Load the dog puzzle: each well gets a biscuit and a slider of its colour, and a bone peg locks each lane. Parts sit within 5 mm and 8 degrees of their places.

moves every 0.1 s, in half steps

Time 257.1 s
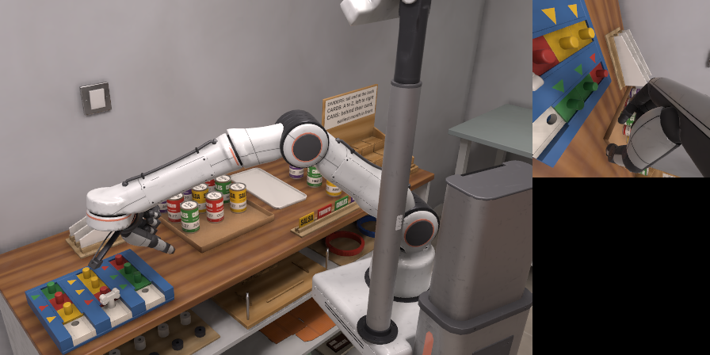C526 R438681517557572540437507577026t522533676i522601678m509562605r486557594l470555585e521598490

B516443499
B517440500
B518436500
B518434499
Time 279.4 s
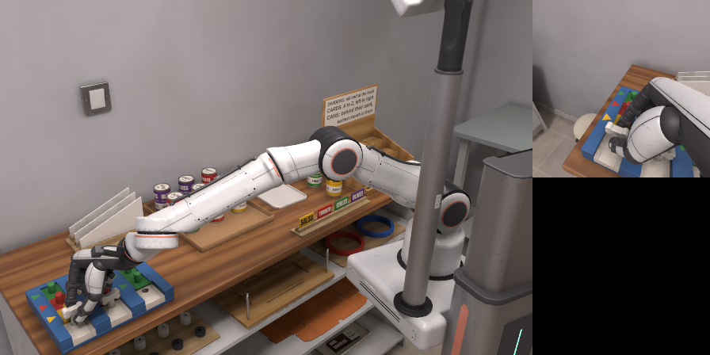C526 R396693466463588470429494570003t521547677i523580679m509562595r486559584l469558576e540611500

R502500500t500500499i500499500
Rt500499500i500501500
R504500500t500499500i500502500
Rt500498500i499503500
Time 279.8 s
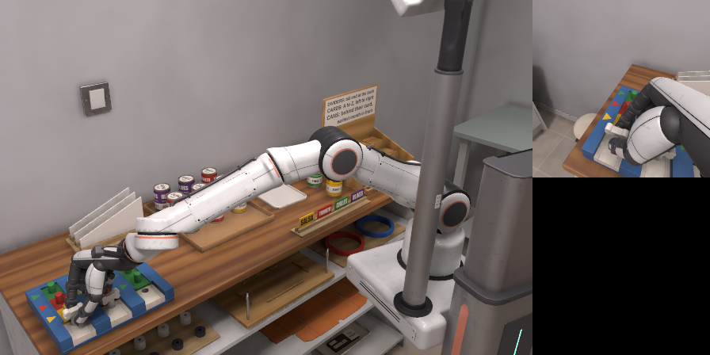C526 R396694466463588470429494570006t521544677i523580679m509562595r486559584l469558576e540611500

R504498500t500498500i499504500
R504498498t500498500i499504500
Rt500499500i499505500
R504498500t500501500
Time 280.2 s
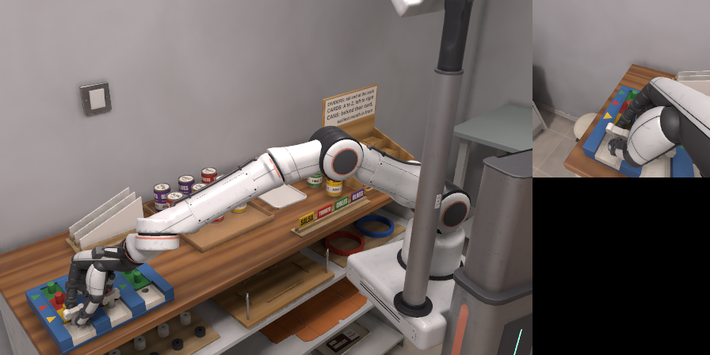C526 R396694465463588470429494570009t521542676i522583678m509562595r486559584l469558576e540611500

Rt500503500
Ri499504501
R502500502t500502500
hold
hold
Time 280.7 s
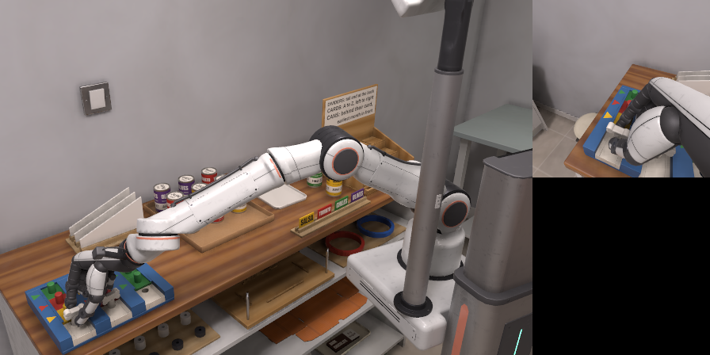C526 R396694465463588470429494570006t521545676i522584679m509562595r486559584l469558576e540611500

R500496502
R500494504
R500492504i500502501
R498492504m499500500
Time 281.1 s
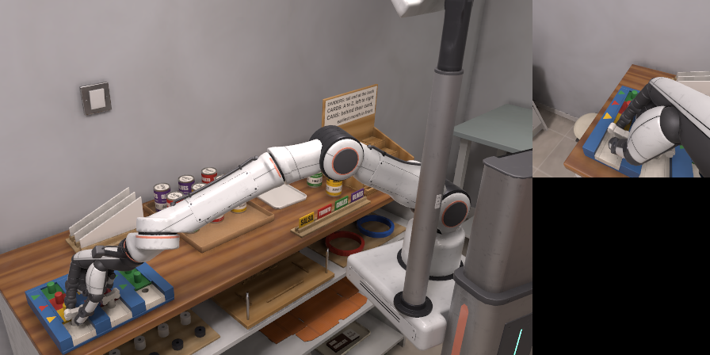C526 R396693466463588470429494570006t521546676i522585679m509562595r486559584l469558576e540610500

R498490504
R500492504
R500492504
hold
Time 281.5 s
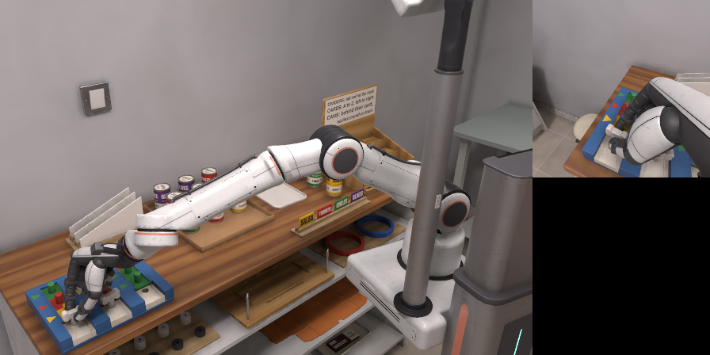C526 R396692466463588470429495570006t521545677i523584679m508562595r486559584l469558576e540610500

R500496502
hold
hold
hold
R502500502500504500500t500505500i502492499m499499511r500498510l501498509
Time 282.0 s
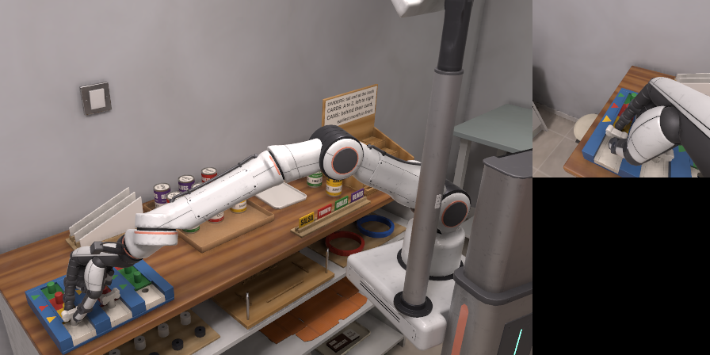C526 R396691466463588470429495570006t521546677i523584679m508562595r486559584l469558576e540610500

R502500502500508500500
R502500500500508500500t500505500i502492499m499500508
R502500500500506500500t500503499i500496499m500501501l500500501
R502500502500506500500t501506498i500494498m501500496r500500497l500500497
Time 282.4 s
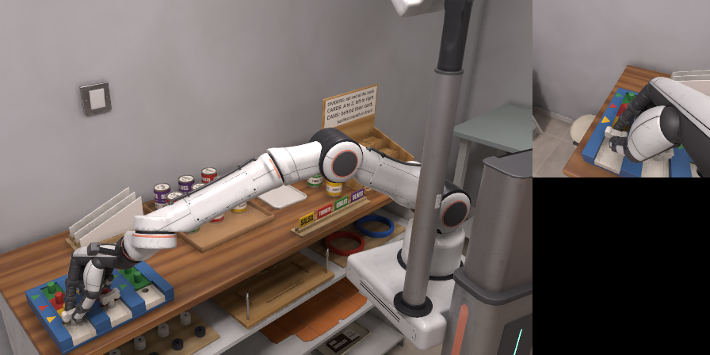C526 R395691466462588472433495574001t521548677i524580679m507562605r486557593l470556584e540612499

Rm501500495r500500496l501500496
Rm501500495r500500496l501501496
Rt501505499m500500495r500500496l501501496
hold
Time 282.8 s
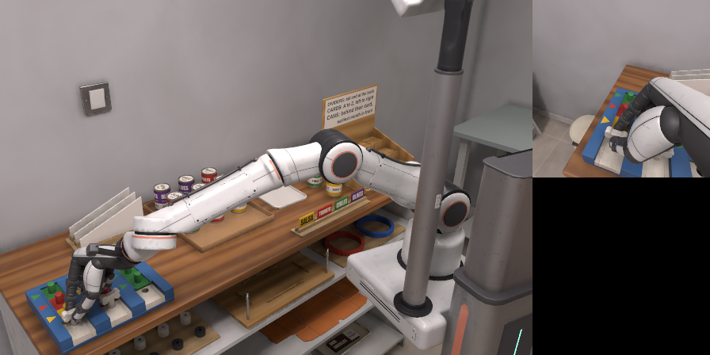C526 R395692466461588472434495575001t521548677i524579679m508562598r486557588l470557579e539612499

Ri500495498m501500496r500501496l500501497
hold
hold
Rt501504499i500496499m500501499r500501499
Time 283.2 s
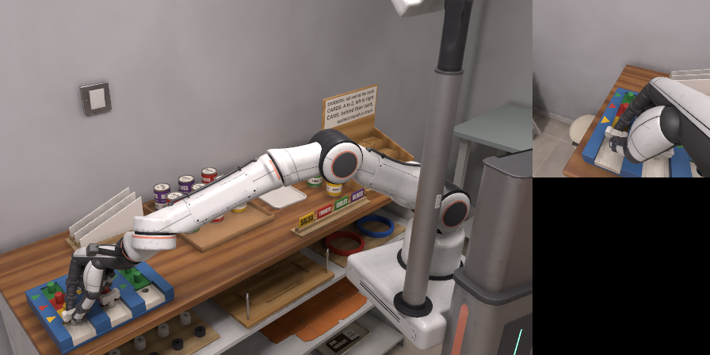C526 R395692466461588472434495575001t521548677i523579679m509562595r486558585l469557577e539612499

Rt500501500i500499500m499500500r500501500
R502496502t500499500i501500500m500500501r500500501
Rt500498500i500501500
R502494500t500498500i500502500
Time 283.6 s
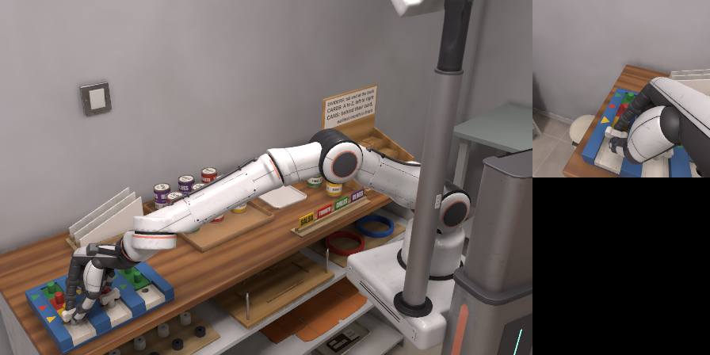C526 R396691466461588472434495575004t521546677i523581679m509562596r486558585l469557577e539612499

R502488500t500498500i499503500
R504478498t500495500i499507500m500499501r500499501l500499502
R506470498t501490500i499513499m499500503r500500503
R506470500t501486500i499516500m499501505r500498504l500500504
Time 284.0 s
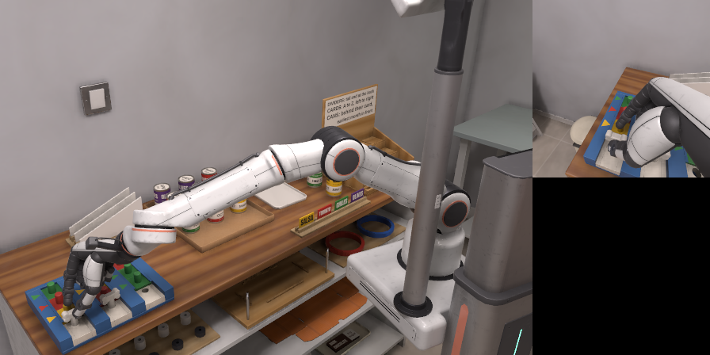C526 R396687466461588472434495575016t521538677i522591678m509562598r486558587l469556579e540610499

R506472506t501490500i499513500m500502505r500498504l500501504
R509466515t500496500m500500503r500500503l501500502
R514462529t500501500m500500503r500500503l501500502
R524466553t500501500
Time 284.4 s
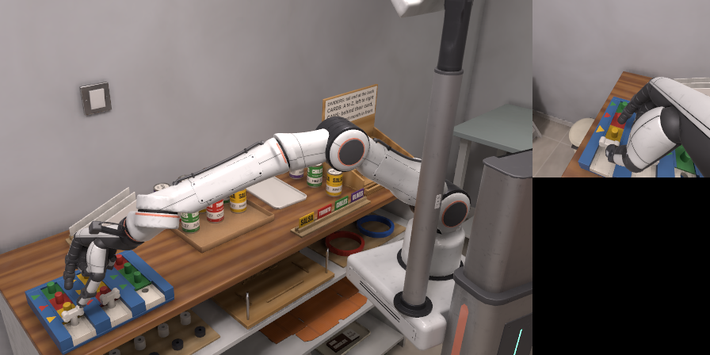C526 R398680470461588472434494575028t521532677i522601679m509563603r486556592l470557582e543606501

R533474570m500500502r499501502l500499502
R535484574m500499502
R533496568r500501501
R523510549l501499501
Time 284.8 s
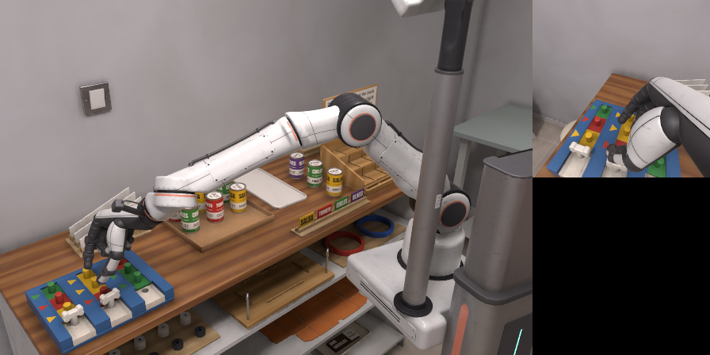C526 R405678485461588472434495575027t521532677i522601679m509562605r486557593l469556584e550595508

R516514533
R509508517
hold
hold
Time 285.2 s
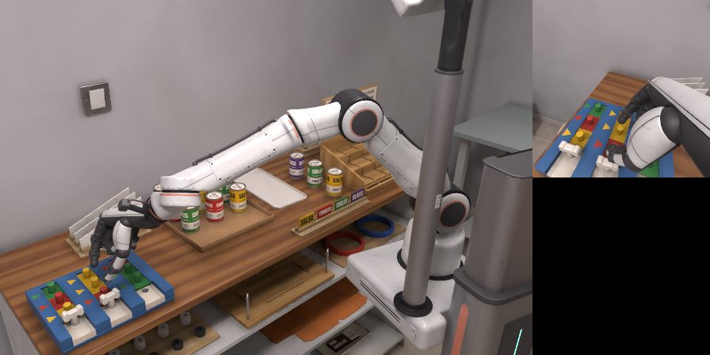C526 R406679488461588472434495575027t521532677i522601679m509562605r486557594l470555585e551593510

hold
B500499500
B502493500
B505483500
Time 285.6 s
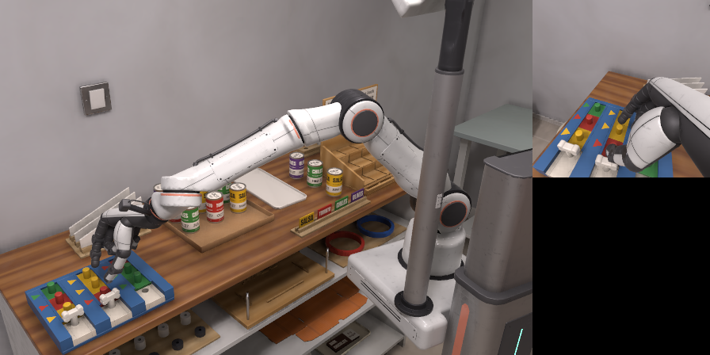C526 R407680489461588472434495575027t521532677i522601679m509562605r486557594l470555585e552593511

B508471500
B510459500
R504498504 B512450500
B515444500
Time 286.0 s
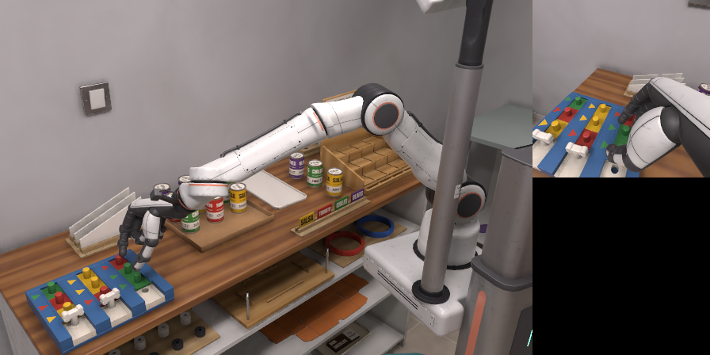C526 R423680502461588472434495575027t521532677i522601679m509562605r486557594l470555585e565593522

R502498502 B516441500
B516439500
B515440500
B514444500
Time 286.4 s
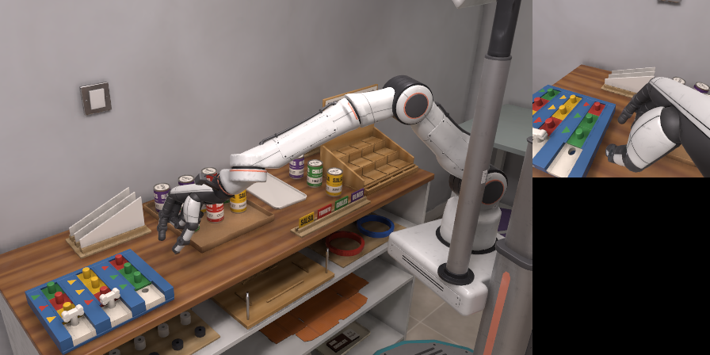C526 R443679519461588472434495575027t521532677i522601679m509562605r486557594l470555585e586593539

B513450500
B511460500
B508469500
B505482500
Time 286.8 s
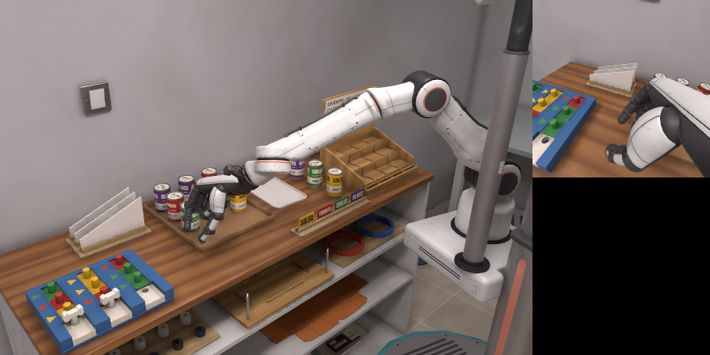C526 R456680530461588472434495575027t521532677i522601679m509562605r486557594l470555585e600593551

hold
hold
hold
hold
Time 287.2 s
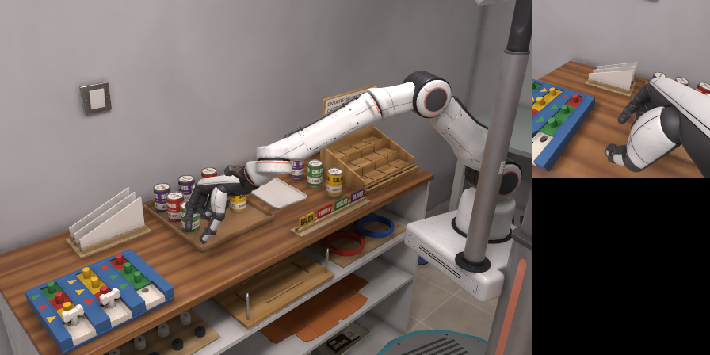C526 R456680530461588472434495575027t521532677i522601679m509562605r486557594l470555585e601593552

hold
hold
hold
R514496507
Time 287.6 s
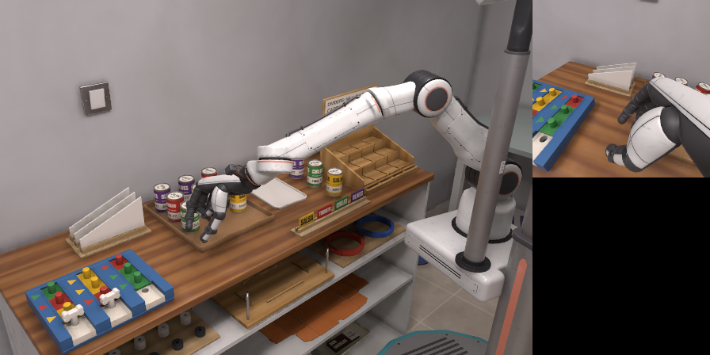C526 R457680531461588472434495575027t521532677i522601679m509562605r486557594l470555585e602593553

R529494516
R542488531498498500500
R551486547498496498500
R555476573496494498500
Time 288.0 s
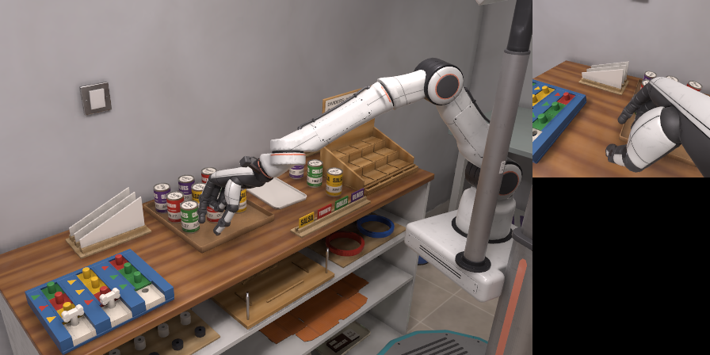C526 R466677538462588470432496574027t521532677i522601679m509562605r486557594l470555585e609586556

R554466593496494498500
R551458609494494500500
R543458607492494501500
R535460602494496500500
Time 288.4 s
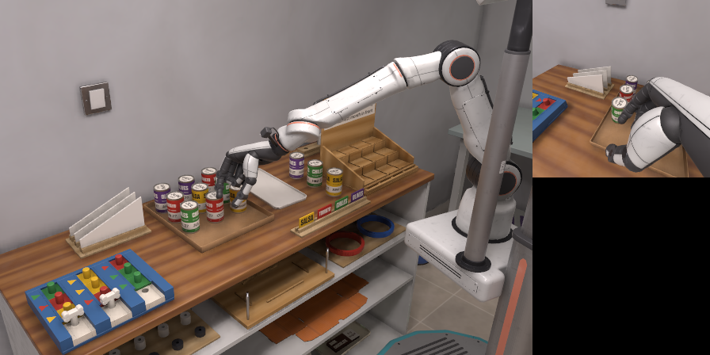C526 R476669561462585464429499571027t521532677i522601679m509562605r486557594l470555585e621577566

R528464590496496500500
R528464588494496500500
R528466588494496502500
R528464588496496502500
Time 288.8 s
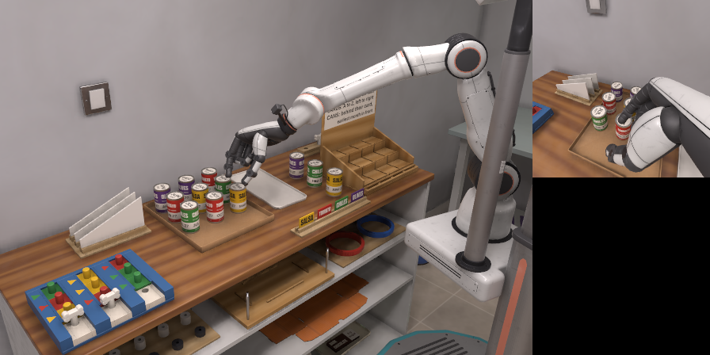C526 R481662580462583460427500569027t521532677i522601679m509562605r486557594l470555585e628574573

R530464592496496500500
R533462598494496500500
R537460604494496502500
R539458608494498502500
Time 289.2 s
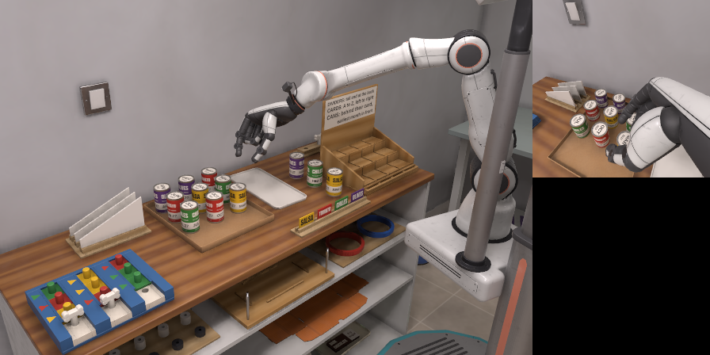C526 R488653601462581455426502567027t521532677i522601679m509562605r486557594l470555585e633573578

R543460609494498502500
R545462609496496502500
R547462611496498502500
R547466607496498502500
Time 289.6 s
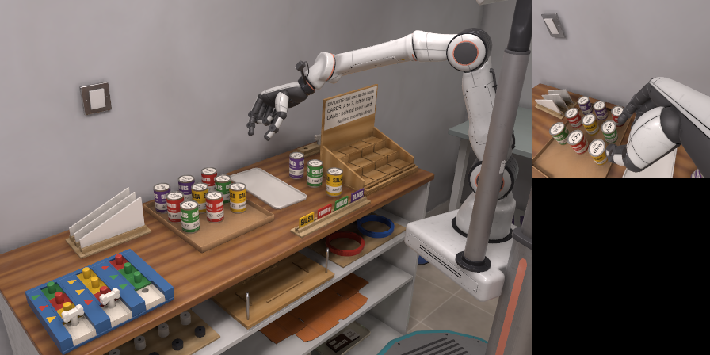C526 R497645625461578451424504565027t521532677i522601679m509562605r486557594l470555585e636573584

R551466609496498502500
R555468609496500502500
R557470606496500504500
R559474606496500504500
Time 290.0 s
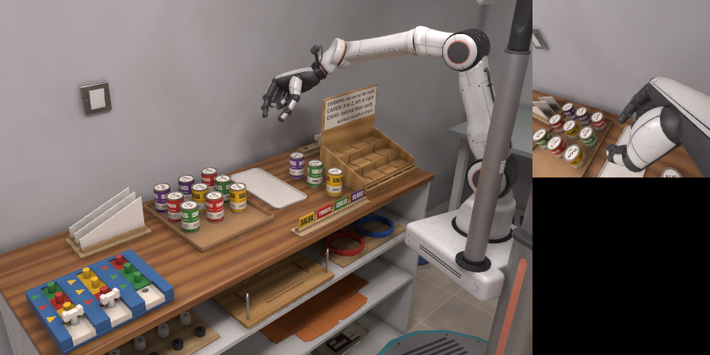C526 R507639646460576449424503565027t521532677i522601679m509562605r486557594l470555585e637574592

R561476606496502502500
R563478604496502502500
R567482604498502504500
R571488604498502504500
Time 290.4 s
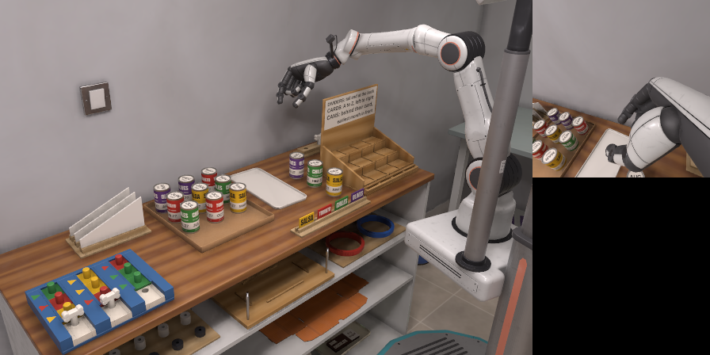C526 R522634672457573447425503566027t521532677i522601679m509562605r486557594l470555585e637577602

R571492602498502504500
R573498599498502504500
R573506597498504504500
R573514597498504504500
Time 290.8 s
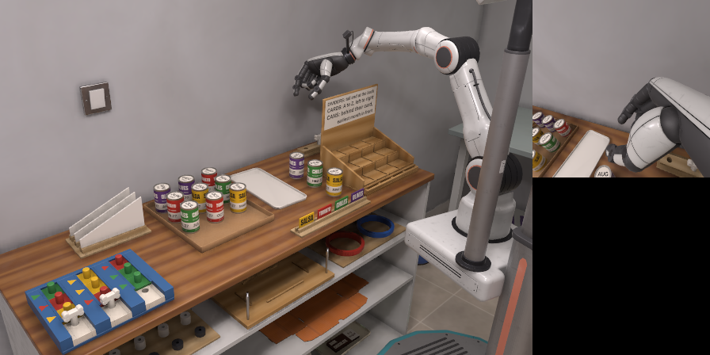C526 R537634694454571447426502567027t521532677i522601679m509562605r486557594l470555585e639583614

R573524597500504504500
R572534595500506506500
R568544590500506506500
R564558586500506504500
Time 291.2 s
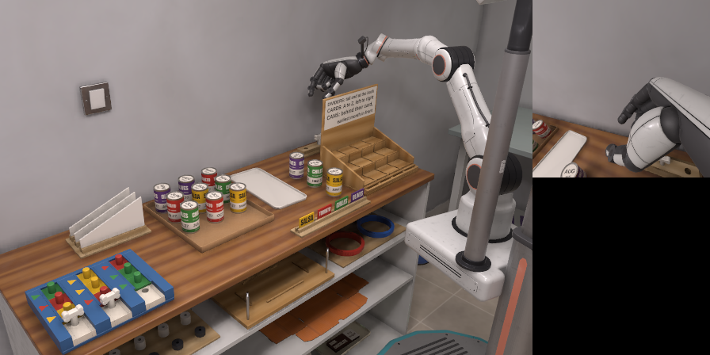C526 R552643715449570449428499570027t521532677i522601679m509562605r486557594l470555585e642592627

R549570577500506504500
R537580568500506506500
R526586558500506506500
R515590549500506506500
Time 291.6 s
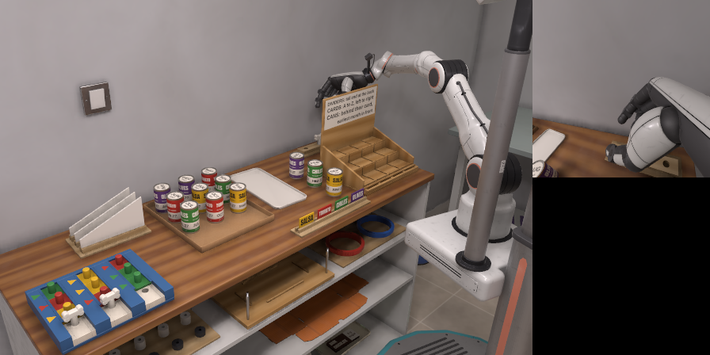C526 R559660730445567451431496572027t521532677i522601679m509562605r486557594l470555585e644605639

R503588540502506504500
R494582532502506502500
R490572525502506502500
R487562519502506502500
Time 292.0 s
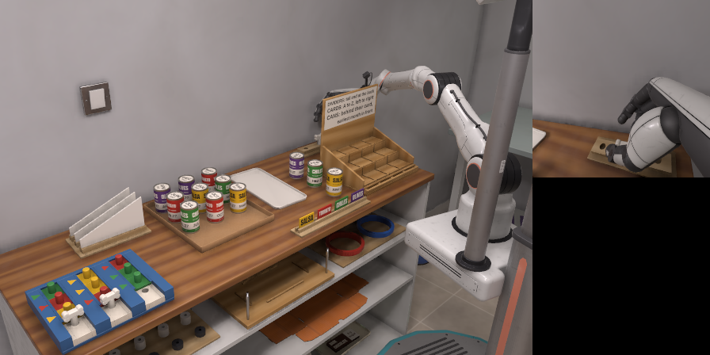C526 R558678737442566453433495574027t521532677i522601679m509562605r486557594l470555585e644617646

R489548513502504502500
R490538507502504502500
R494528500
R498522496502502500500
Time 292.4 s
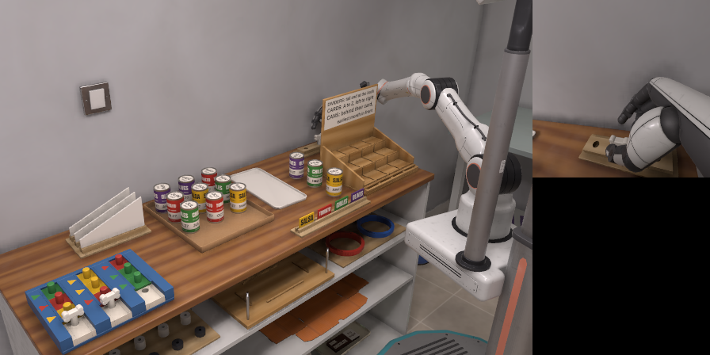C526 R556686739441566454435493575027t521532677i522601679m509562605r486557594l470555585e643622648

R500512498
R500504498
hold
hold
hold
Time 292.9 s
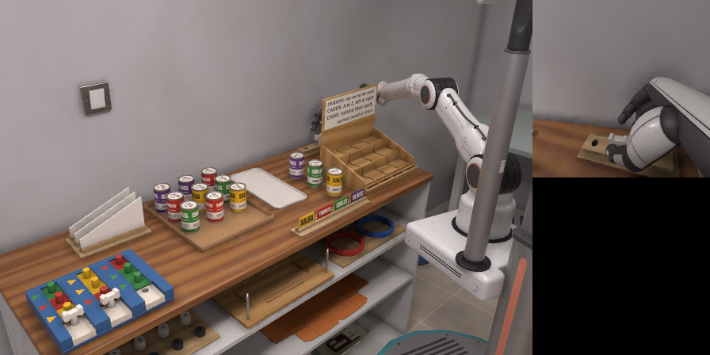C526 R556687739441567455435493576027t521532677i522601679m509562605r486557594l470555585e642622648

hold
hold
R500498496
R500498494
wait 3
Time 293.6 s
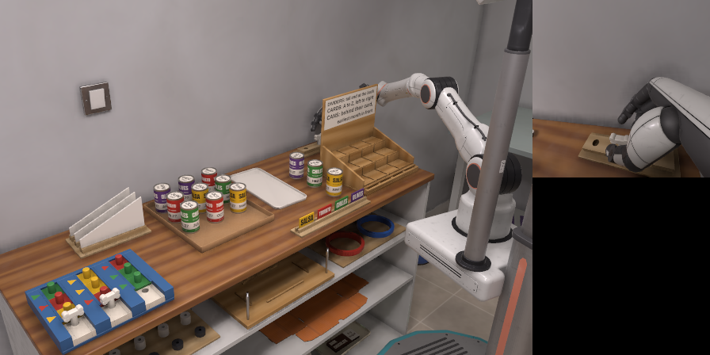C526 R556687738441567455435493576027t521532677i522601679m509562605r486557594l470555585e642621648

R500506500t500506500i500493500
R500514500
R502518500t500505500i500493500
R502516498t500505500i500493500
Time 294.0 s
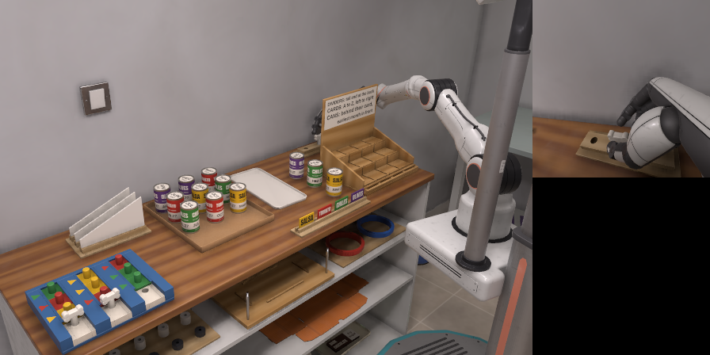C526 R556691739441567455435493576018t522538677i522594679m509562605r486557594l470555585e642623649

R502514498i500493500
R502512498t499505500i500492500
R502508500t500505500i501492500
R502504500t500505500i501492500
